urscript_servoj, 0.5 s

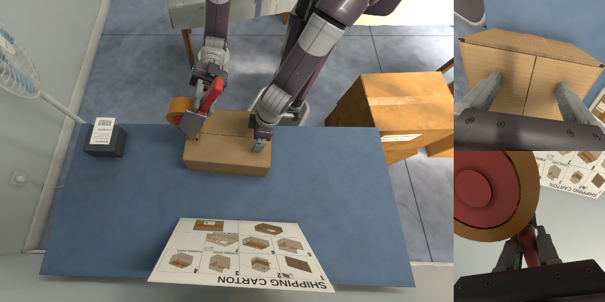R joints 1 43 60 62 -25 -77 -17, 626 -105 333, 92 40 2, -36 85 -39, 27. L joints -16 66 20 58 9 31 -57, 546 33 153, 5 -10 -99, 91 41 1, 93. Torso joints 914. Base. Camera 849 106 825, -29 -19 -94, -50 87 -2
servoj([0.0118, 0.7549, 1.0429, 1.0793, -0.4313, -1.3481, -0.2889]) # right
rq_move(181) # right
servoj([-0.2766, 1.1576, 0.3489, 1.0151, 0.1495, 0.5469, -0.9958]) # left
rq_move(4) # left
set_torso([0.914])
set_base([0.000, 0.000, 0.0000])

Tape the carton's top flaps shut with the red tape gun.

servoj([-0.0272, 0.7499, 1.0559, 1.0914, -0.3946, -1.3528, -0.2952]) # right
rq_move(254) # right
servoj([-0.2789, 1.1606, 0.3549, 1.0184, 0.1434, 0.5346, -0.9934]) # left
rq_move(2) # left
set_base([0.000, 0.000, -0.0001])
